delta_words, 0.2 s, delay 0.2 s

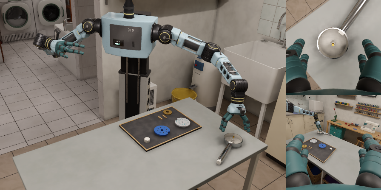R -334 532 1417, 90 7 -44, -42 -18 -89, 112, tips 19 -66 131, 19 66 131, -19 66 131, -19 -66 131. L 495 848 1221, 0 95 -31, -100 -1 -2, 112, tips 19 65 131, 19 -65 131, -19 -64 131, -19 64 131. Base. Camera 932, 2 48 88, 100 -3 0

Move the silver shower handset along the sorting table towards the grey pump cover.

R right 0 tipaway 0 L right 4 up 1 near 5 ccw 1i500500500m500500500r500500500 B500500500
